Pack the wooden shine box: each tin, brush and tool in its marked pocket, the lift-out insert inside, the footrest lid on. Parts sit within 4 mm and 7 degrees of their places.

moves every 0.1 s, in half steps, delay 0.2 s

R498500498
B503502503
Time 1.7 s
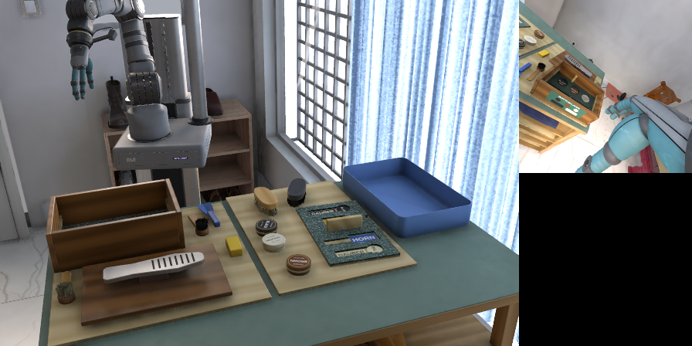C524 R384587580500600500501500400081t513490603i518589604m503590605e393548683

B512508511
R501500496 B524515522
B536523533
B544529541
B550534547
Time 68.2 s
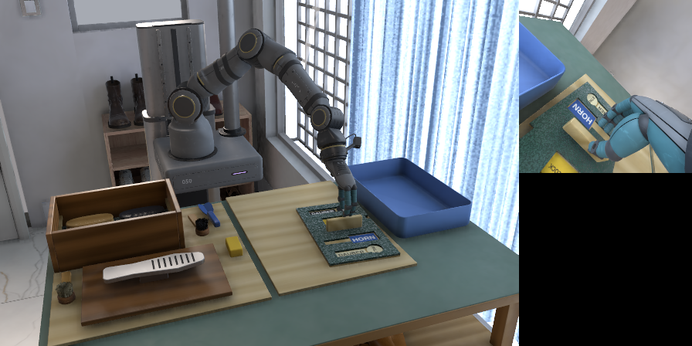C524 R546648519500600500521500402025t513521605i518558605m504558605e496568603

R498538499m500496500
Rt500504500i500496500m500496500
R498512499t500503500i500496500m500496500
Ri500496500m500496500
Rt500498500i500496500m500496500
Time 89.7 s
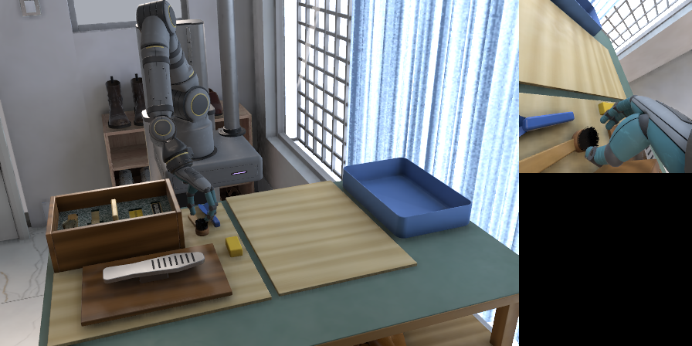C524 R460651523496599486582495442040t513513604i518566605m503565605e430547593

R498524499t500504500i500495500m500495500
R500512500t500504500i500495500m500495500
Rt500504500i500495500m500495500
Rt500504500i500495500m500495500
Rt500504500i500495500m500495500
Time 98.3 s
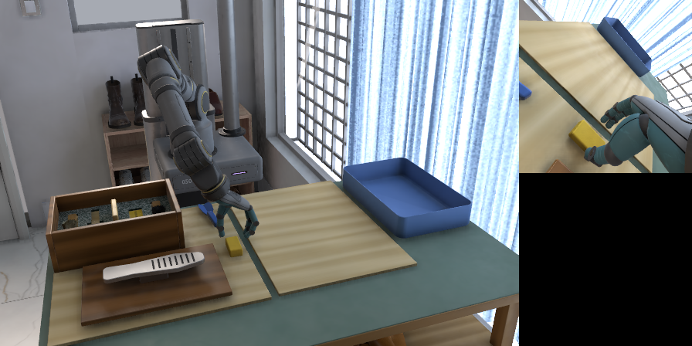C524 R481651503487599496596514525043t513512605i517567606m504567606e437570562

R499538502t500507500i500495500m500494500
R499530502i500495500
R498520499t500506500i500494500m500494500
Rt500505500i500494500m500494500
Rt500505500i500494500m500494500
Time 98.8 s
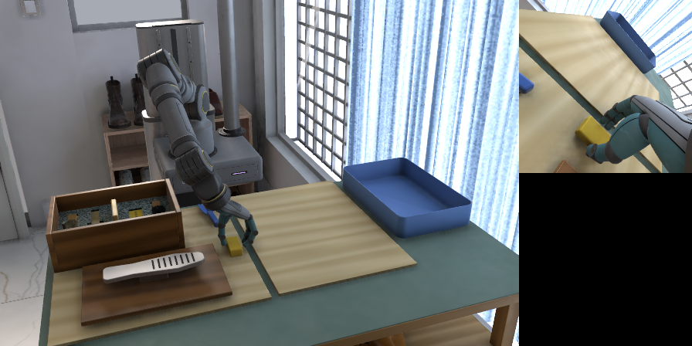C524 R480657503486599496596515524032t513518605i517563606m504562606e437572560

R500500500t499501500m500499500
Rt500505499i500497499m500498499
Rt500510497i500495498m500498498
Rt501514496i500493498m500496498
Rt501512497
Rt501512497i500492498m500495499
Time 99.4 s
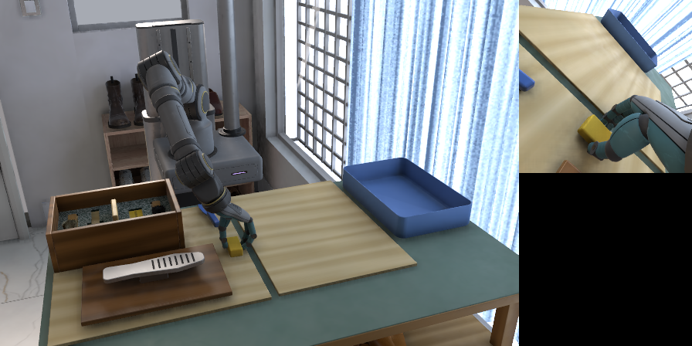C524 R480658503486599496596515524026t513520605i517559605m504559605e437572560

hold
R500498500
R500486500
R497470501
R484442504
R469418510
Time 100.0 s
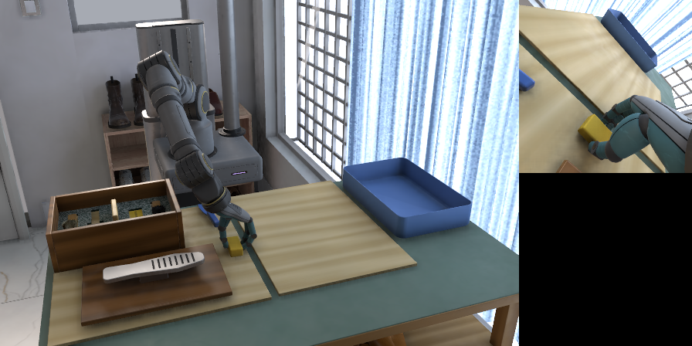C524 R480657503486599496596515524025t513521604i518558605m504559605e437572561

R449394517
R431382523501498498500
R417380528
R405388533
R388414537502498501500
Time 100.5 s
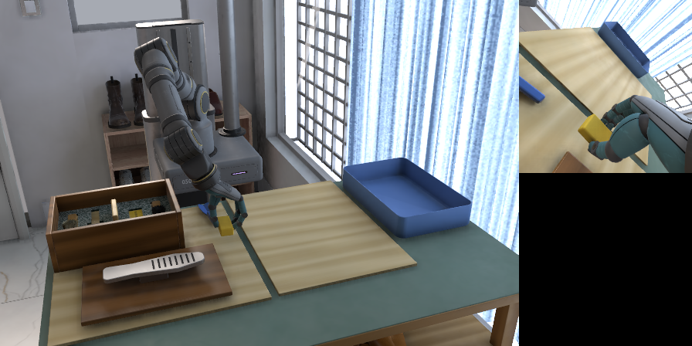C524 R473640505486599496596514524025t513521604i518558605m504559605e433562569

R374442542
R362470547502498501500
R356488548
R354498549500496500500
R356506548
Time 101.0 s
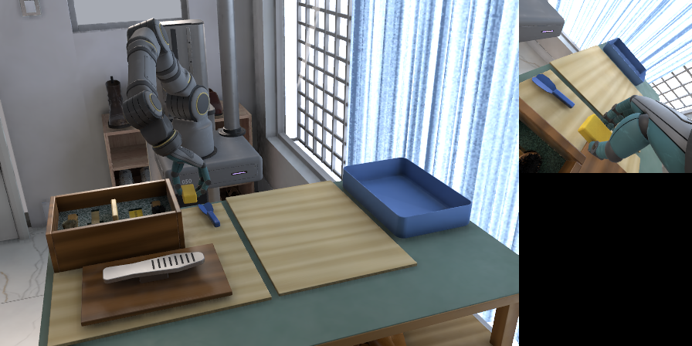C524 R450627513487599496596514526025t513521604i518558605m504559605e427554581

R371522543
R393538537
R426546524
R454542515
R479528509
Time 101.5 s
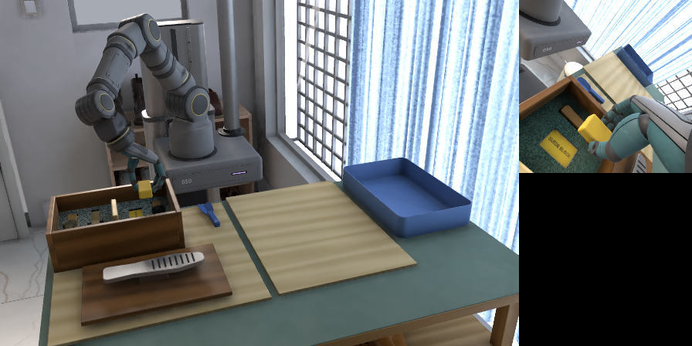C524 R425630521487599495595514527025t513521604i518558605m504559605e421554585

R491516504
R497506501
hold
hold
hold
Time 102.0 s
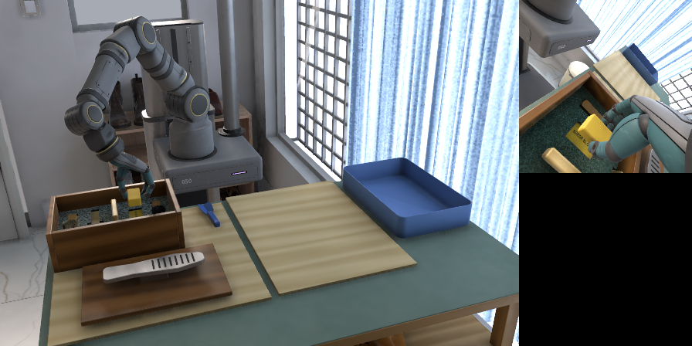C524 R421635523487599496595514527025t513521604i518558605m504559605e419554585

R500510500500496500500
R498524499500494500500
R498538499500492500500
R498546499
R500542500
R500536500t501509498i500494499m500496499
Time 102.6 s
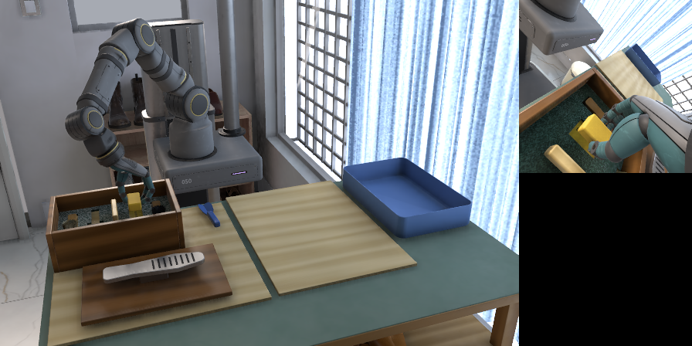C524 R421639523487599495594514530025t513521604i518558605m504559605e418556583

R501524498t500503500i500498500m500499500
Rt500499500i500501500m500501500
R501506498t500499500i500501500m500501500
Rt500498500i500502500m500502500
Rt500498500i500503500m500503500
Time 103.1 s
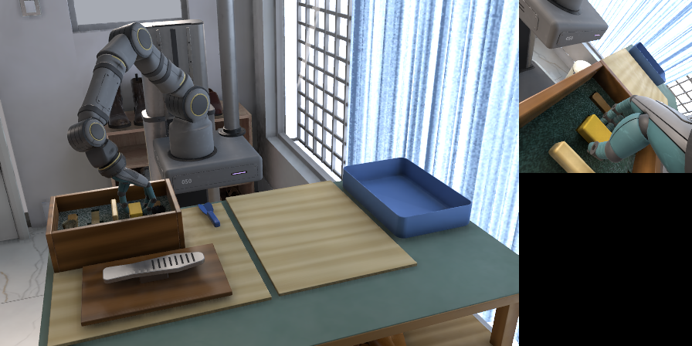C524 R421644523487599495594514531028t513519605i518560605m504560606e417558581

Rt500496500i500505500m500504500
Ri500505500
Rt500498500i500505500m500503500
R502500501i500504500m500503500
R503490499i500504500
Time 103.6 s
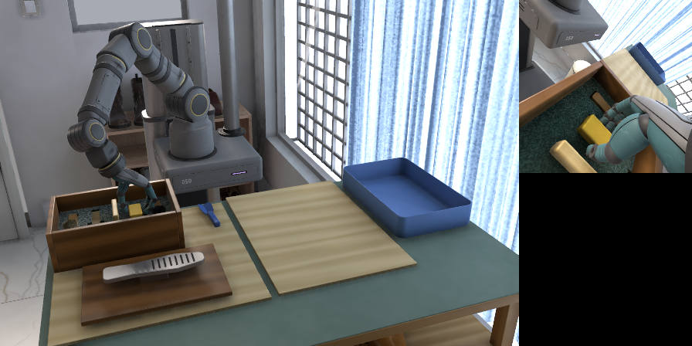C524 R421644523487599495594514531035t513515605i518563605m504563605e417558581

R503474499
R504446500i500501500
R510420503500498500500t500504500i500498500m500497500
R533410515i500495500m500495500
R561414526501496498500t500503500
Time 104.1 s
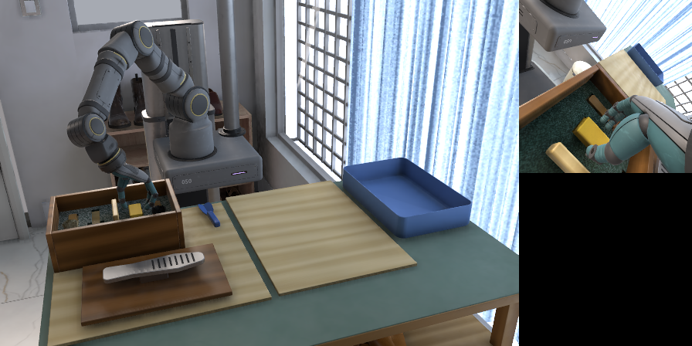C524 R422638523487599495594514531038t513516605i518566605m504565605e419556583

R592440540502496497500i500495500
R613468549502494497500t500505499i500498500
R623492555505494496500t499500500i500498500
R627506555505494496500
R625520556503494495500t500498500
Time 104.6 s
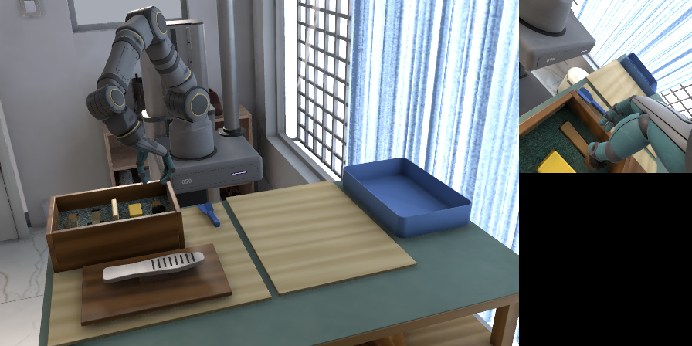C524 R438627530488599495593513534027t513521604i518560605m504561605e428548592

R618538552503494495500
R595568544
R571594532502496497500
R550604522
R535600516
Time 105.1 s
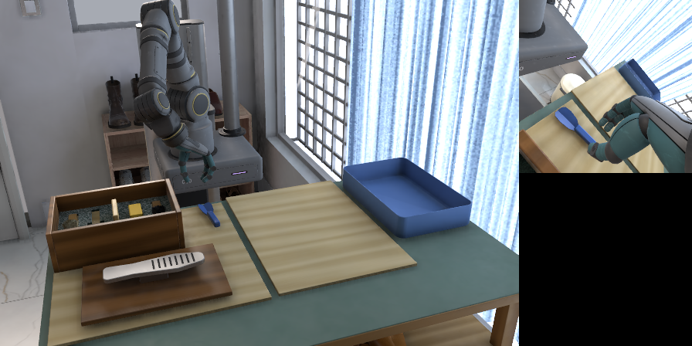C524 R459636539491600497592510537029t513519604i518560605m504561605e434546594

R524578510
R517556507
R510532503
hold
hold
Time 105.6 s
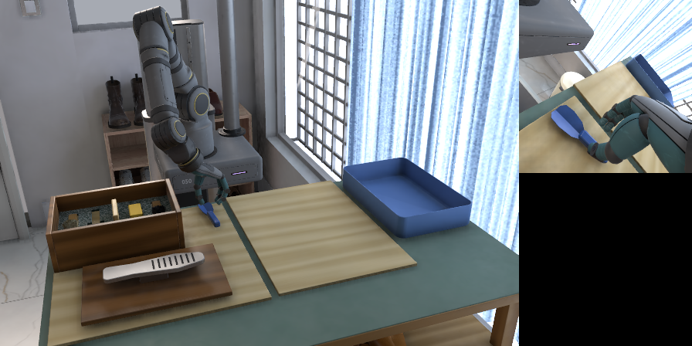C524 R464650541492600497592509538029t513519604i518560605m504561605e431549586

hold
hold
R498508499
R498516499500498500500
R498528499
R498536499t500503500i500498500m500497500
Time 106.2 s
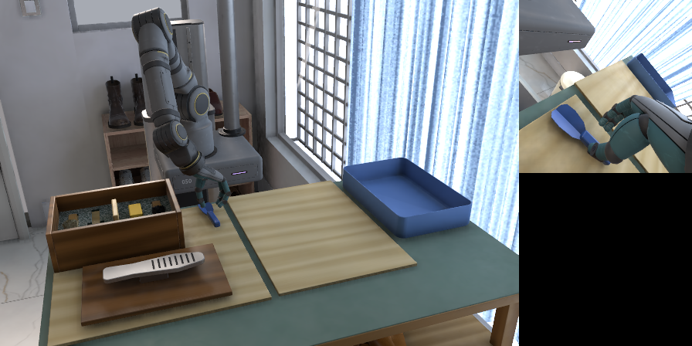C524 R464652541492600497592509538029t513519604i518560605m504561605e430550585

R498536499t500505500i500496500m500495500
R498530499i500495500m500495500
R500518500t500504500i500495500m500495500
R500510500t500504500i500495500m500495500
Ri500495500m500495500
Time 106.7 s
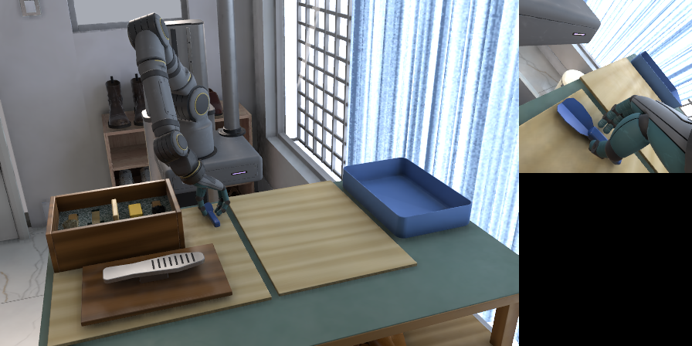C524 R464658541492600497592509538019t513523604i518555605m504555605e428553581

Rt500504500i500495500m500495500
Rt500499500i500495500m500494500
Rt500503499i500498499m500499499
Rt500508497i500497498m500499498
Rt501513496i500496498m500499498
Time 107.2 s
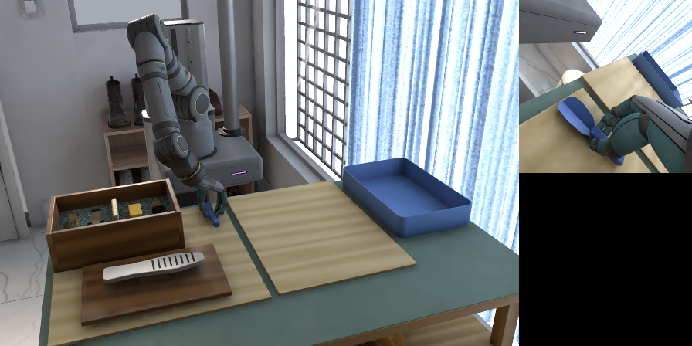C524 R464659541492600497592509539013t513524605i518550606m504550606e428553581

hold
Rt501510497i500494498m500496498
R500496500t501509498m500496499
R500486500
R498470499500502500500i499494498
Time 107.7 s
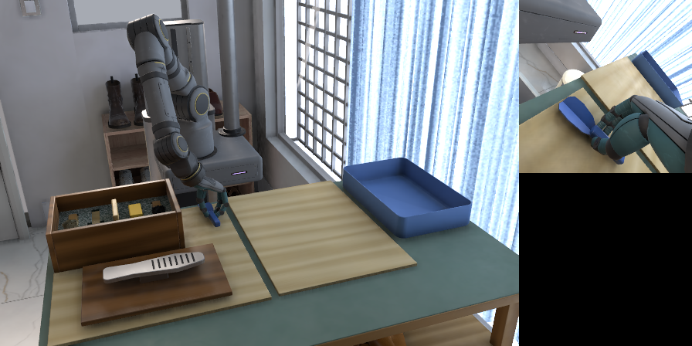C524 R464659541492600497592509539012t513527604i518551605m504551605e428553581

R491448495500512500500
R482430492498526499500
R472420488500538500500
R467418485500546500500
R465418484500552500500
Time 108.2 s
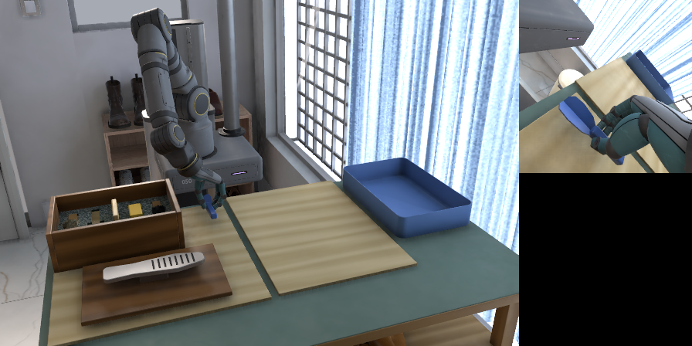C524 R462649541491600497595509529012t513527604i517551605m504551605e431548589

R462420485500554500500
R461420484500554500500
R461424484500554500500
R461434484501554498500
R461448484500554500500
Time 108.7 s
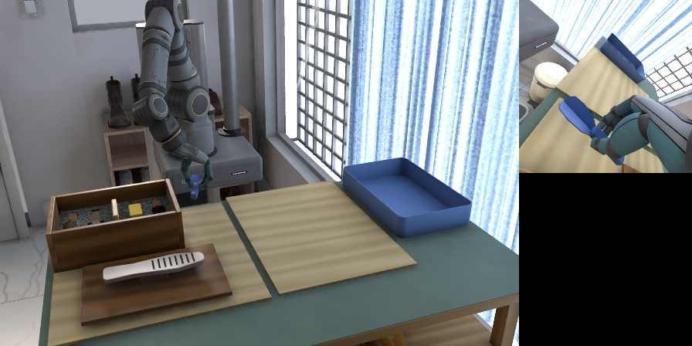C524 R455634538491600500599509495012t513527604i517551605m504551605e438543601

R461466484500554500500
R461482484500554500500
R461492484500554500500
R461498484500556500500
R461500484500556500500
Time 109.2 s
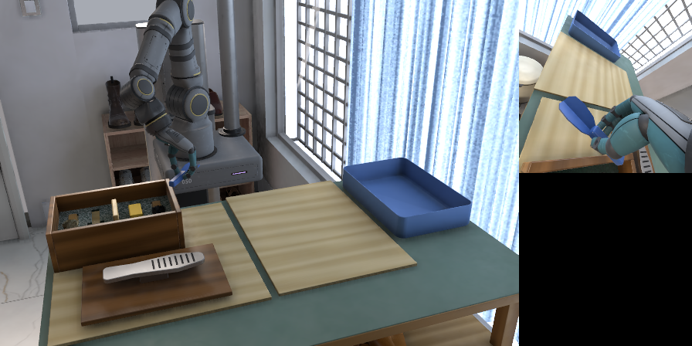C524 R448627535492600503591509460012t513527604i517551605m504551605e443541608

R461500484500554500500
R461500484500554500500
R461500484500554500500
R461500484500554500500
R461500484500554500500
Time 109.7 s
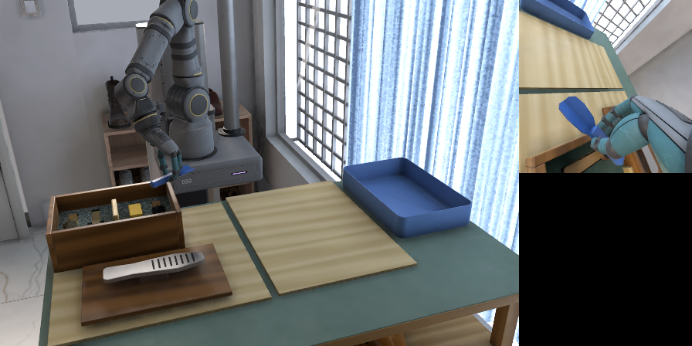C524 R440627532493600506571509431012t513527604i517551605m504551605e445541610

R461500484500554500500
R461498484499554502500
R461498484499554502500
R461498484499554502500
R461500484500556500500
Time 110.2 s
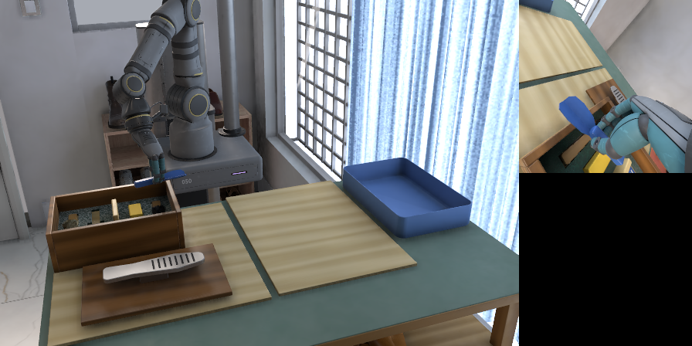C524 R433627530496600508542509410012t513527604i517551605m504551605e447541612

R461500484500554500500
R461500484500554500500e509502496
R461500484500554500500
R461500484500554500500
R461498484498554499500
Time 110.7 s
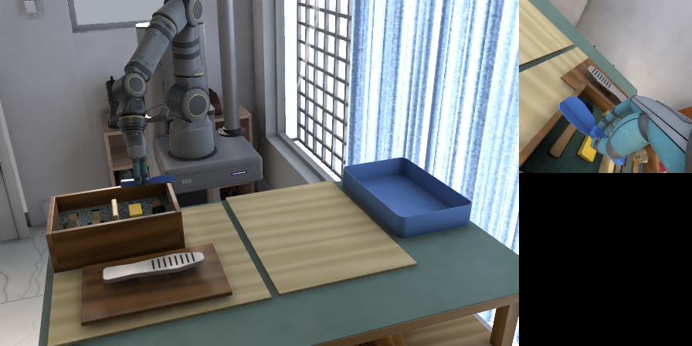C524 R425627527499600509508509401012t513527604i517551605m504551605e448541612

R461498484497554501500
R461498484497556501500
R461500484500556500500
R462500482500556500500
R461500484500554500500
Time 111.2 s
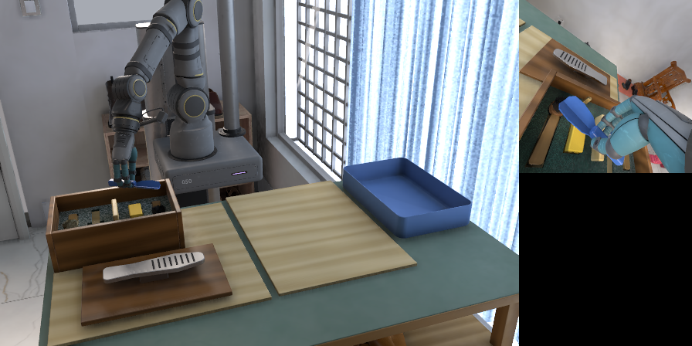C524 R418627524502600509472509404012t513527604i517551605m504551605e447541610

R462498485500554500500
R462498485500554500500
R461498484499556502500
R459498483499556502500
R459498483497556501500
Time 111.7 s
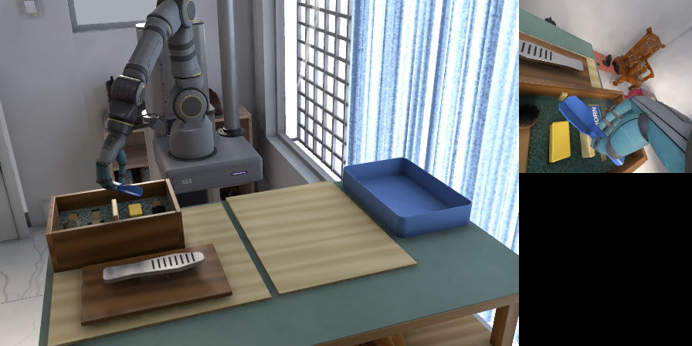C524 R411627522506600508441510420012t513527604i517551605m504551605e441542607

R459500483499556502500
R461500484499556502500
R461500484499556502500e446516469
R461502484499554502500e450518466
R464520486500550500500
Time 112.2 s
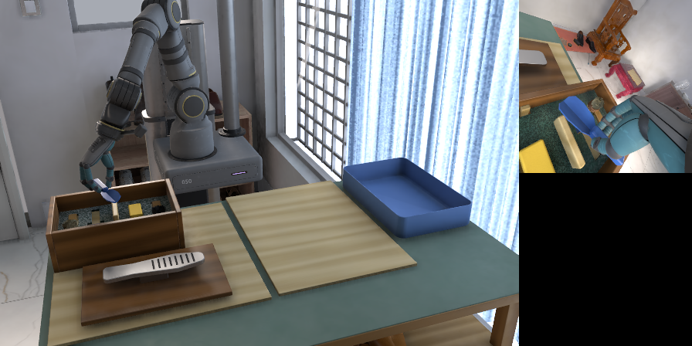C524 R404627519507600505416509447012t513527604i517551605m504551605e432544602

R469538489500542500500
R481548493500528500500
R489546496
R497532498
hold
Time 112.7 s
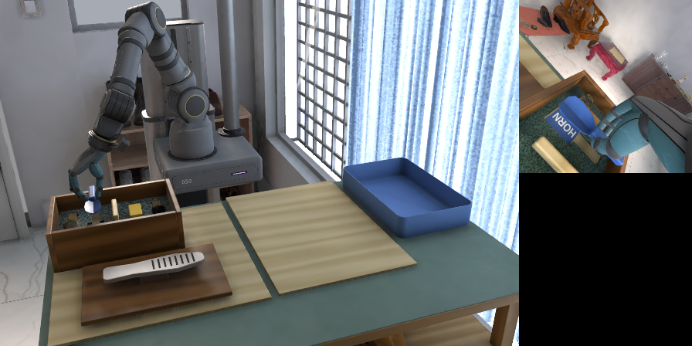C524 R398633517509600503405509470012t513527604i517551605m504551605e424548595

hold
hold
hold
R501512498
R499524497500498500500
R499538497
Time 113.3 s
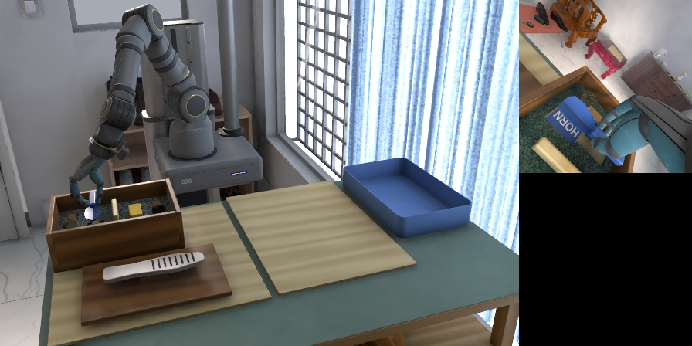C524 R398635517508600503405509470012t513527604i517551605m504551605e423548594

R499546497
R500544500
R500538500t500507498i500496499
R501524498t500502500i500499500m500499500
R501514498t500499500i500501500m500501500
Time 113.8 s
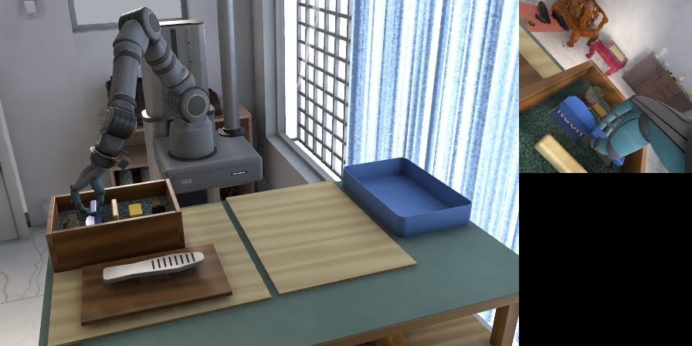C524 R398643517508600503405509470012t513527604i517551605m504551605e421551591

Rt500499500i500501500m500501500
Rt500498500i500502500m500502500
Rt500498500i500503500m500503500
R499502497t500494500i500507500m500508500
Rt500495500i500509500m500510500
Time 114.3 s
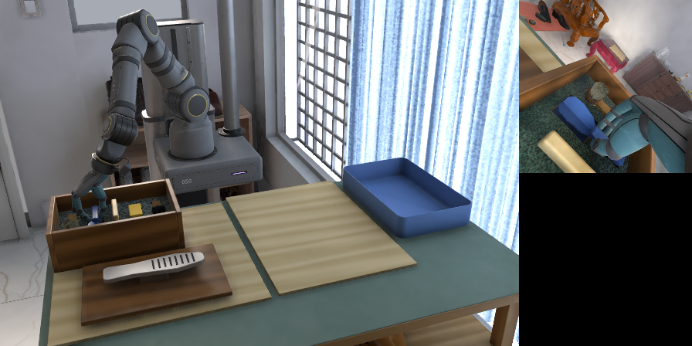C524 R398645516508600503405509470015t513524605i518552605m504552605e420551590

Ri500509500m500510500
Ri500508501
R500498500i500506501m499505501
R500488500i500505501
R500472500
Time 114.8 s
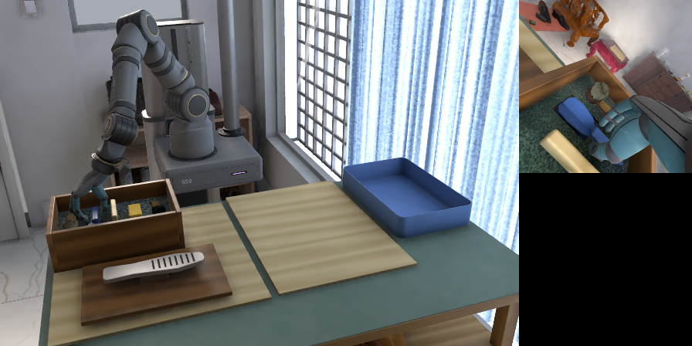C524 R398645516508600503405509469029t513519604i517559605m504561605e420551590

R500448500i500501500m500498500e510486522
R500430500i500497500m500496500
R500422500i500496500
R501428498
R501444498
